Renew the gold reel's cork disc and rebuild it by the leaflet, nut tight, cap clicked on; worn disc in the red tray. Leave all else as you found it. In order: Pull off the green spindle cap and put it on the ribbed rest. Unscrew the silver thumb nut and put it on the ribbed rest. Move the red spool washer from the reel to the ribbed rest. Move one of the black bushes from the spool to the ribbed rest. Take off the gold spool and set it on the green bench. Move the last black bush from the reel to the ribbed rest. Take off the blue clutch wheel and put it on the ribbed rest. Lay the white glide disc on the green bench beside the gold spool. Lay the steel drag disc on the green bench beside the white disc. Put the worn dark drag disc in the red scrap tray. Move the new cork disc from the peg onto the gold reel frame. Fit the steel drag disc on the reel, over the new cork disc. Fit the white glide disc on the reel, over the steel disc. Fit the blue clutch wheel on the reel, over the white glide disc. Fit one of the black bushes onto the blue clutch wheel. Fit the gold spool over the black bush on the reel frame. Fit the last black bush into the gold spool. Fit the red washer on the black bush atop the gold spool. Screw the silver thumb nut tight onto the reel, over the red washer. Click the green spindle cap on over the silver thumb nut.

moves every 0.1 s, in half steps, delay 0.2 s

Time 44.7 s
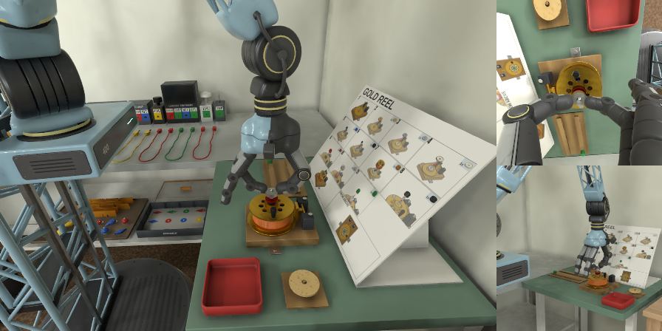C528 R508581370500600500401500515017t500478658i530595676m500519660r470595676e438420355

R500492500t500510495i500499500m500484492
R500484500t500509495m500486493
R500480500t500508496m500488494
R500480500t500507496m500489495
R500476500t500506496m500490495
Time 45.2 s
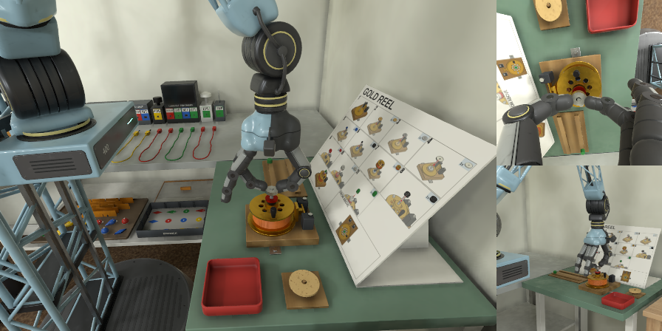C528 R508579370500600500401500516017t500478658i530594676m500518660r470595676e437419355

R499470503m500491496
R500476518500498500500t500506497
R503488538
R506504568501494502500t500505497m500492496
R506516590501494502500
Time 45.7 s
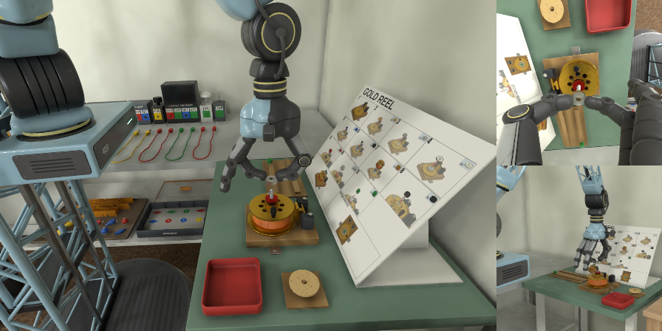C528 R508573374500600499401500515017t500478658i530594676m500518660r470595676e434416358

R507526606500492500500
R507528610502492499500
R507530610502492499500
R508530607502492499500
R509530609500492500500
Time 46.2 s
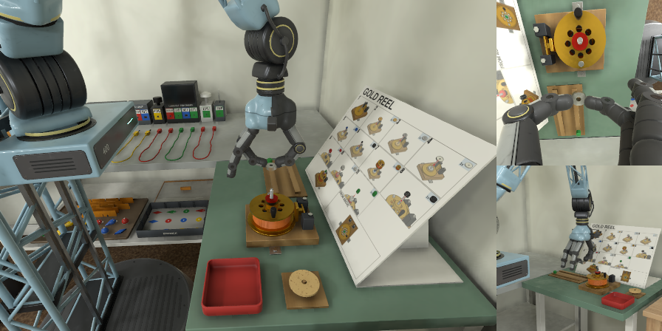C528 R510579399500600500400500509017t500478658i530594676m500518660r470595676e445419367

R507530610500492500500
R509532609500492500500
R507534606502494499500
R508536590502494499500
R503538570502494499500
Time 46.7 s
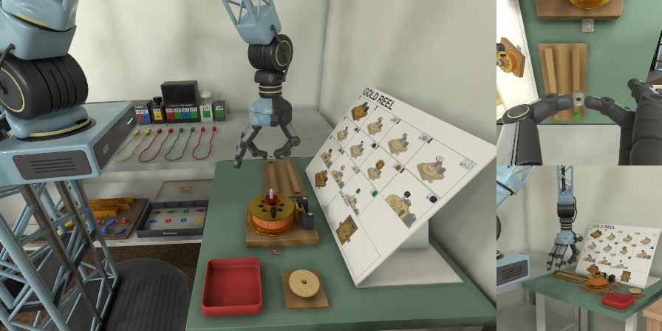C528 R512587426500600500400500502017t500478658i530594676m500518660r470595676e459425381

R502534541
R501526520500498500500
R501514506
R501508502
hold
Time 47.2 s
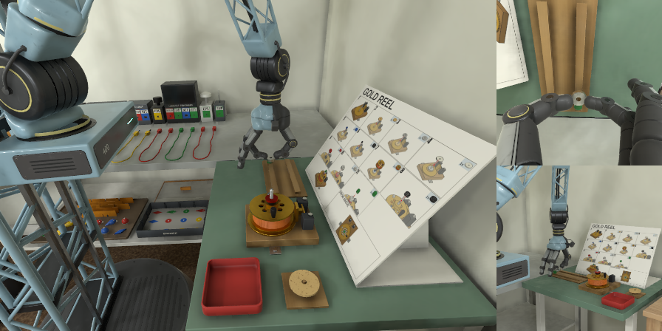C528 R512594437500600500400500499017t500478658i530594676m500518660r470595676e467431388

hold
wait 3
R500510500
R498520501
R499524503
R499516503
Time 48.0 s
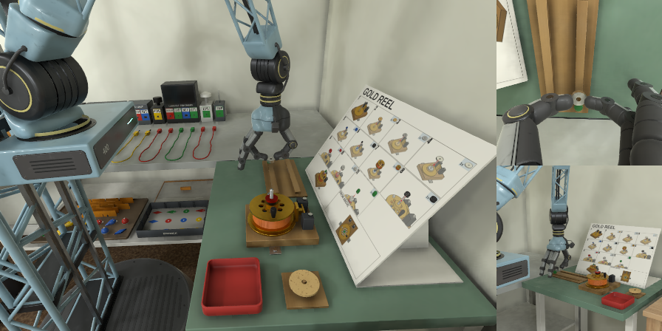C528 R513595437500600500400500499017t500478658i530594676m500518660r470595676e468431388

R500510500
hold
R500502500
R500500500
hold
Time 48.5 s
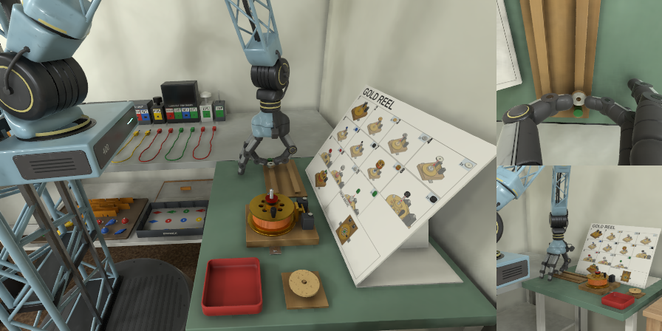C528 R512599437500600500400500499017t500478658i530594676m500518660r470595676e470433389

hold
Rt500503498m500496498
R500498500t500501500m500499500
Rt500499500m500501500
R500494500
R499480498499502498500t500498500m500502500
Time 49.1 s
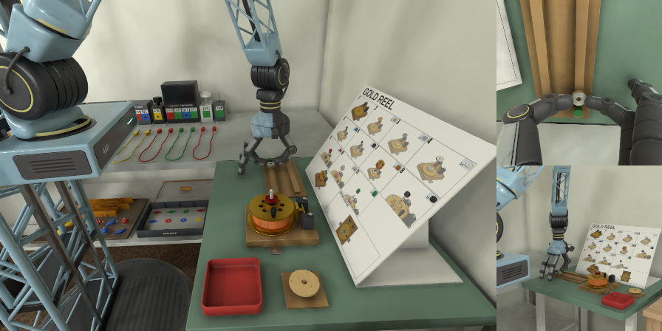C528 R512599437500600500400500499017t500478658i530594676m500519660r470595676e470433389

R500462491499508498500i500513494r500512494
R497448466500518500500t500497500i500520489m500504500r500517491
R496446437503528501500i500523486r500517490
R493454412502534499500i500518487r500516489
R493464399500538500500i500512491r500514489
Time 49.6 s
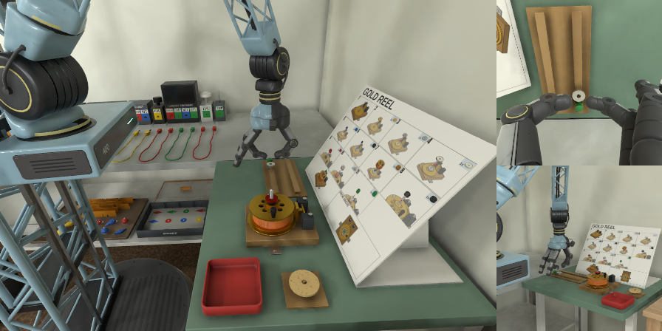C528 R512591433500600500400500508022t500476658i530608670m500521660r470607670e465429388

R492472393500538500500i500507494r500511491
R494474387501538502500
R492474388501536502500i500502498r500503497
R493474390498536501500r500502499
R493476390498536501500
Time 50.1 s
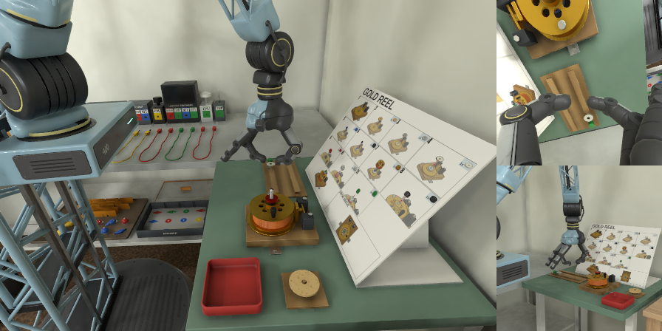C528 R510583406501600501408500539025t500475658i530624658m500523660r470623658e451420376

R493476390500538500500
R492478393500538500500
R491482400498536501500
R495496425498528501500
R498512450500520500500
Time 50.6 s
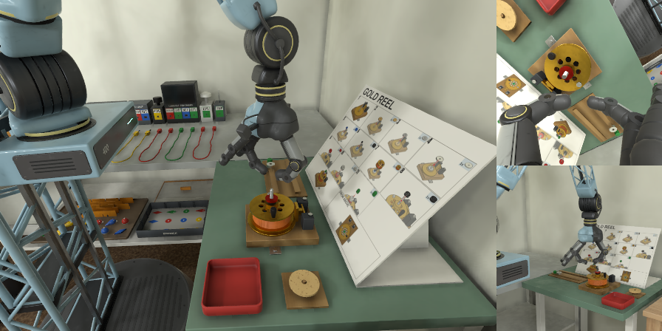C528 R508576377500600500428500569026t500474658i530624657m500523660r470625657e438416366

R499530476
R499542494
R501538502498500501500
R501528502
R500514500
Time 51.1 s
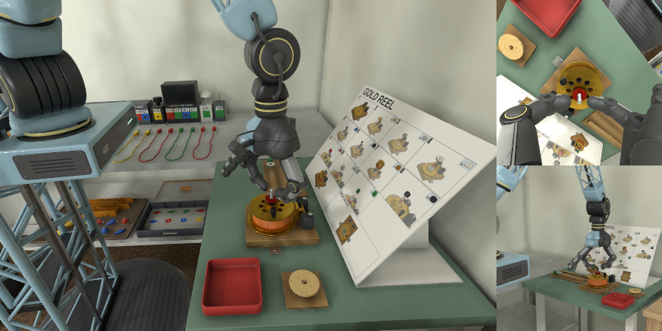C528 R508582370500600501434500575026t500474658i530624657m500523660r470625657e440418362

R498508501
hold
hold
hold
R500500500500498500500t500504500m500496500
R500500500500496500500t500505500m500495500
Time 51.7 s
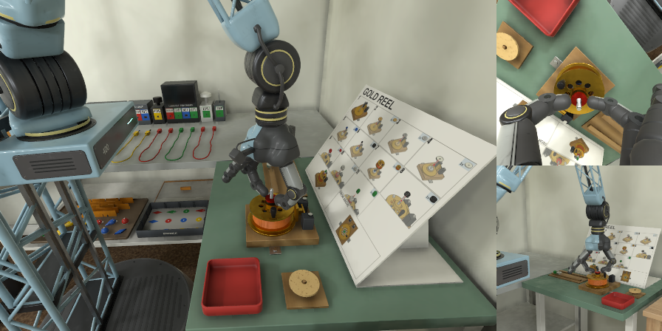C528 R508585370500600500434500575026t500474658i530624657m500523660r470625657e444420362

Rt500505500m500495500
Rt500500499m500498499
Rt500501498i500497503m500495497r500498502
Ri500493506r500494505
Rt500503499m500495498r500492506
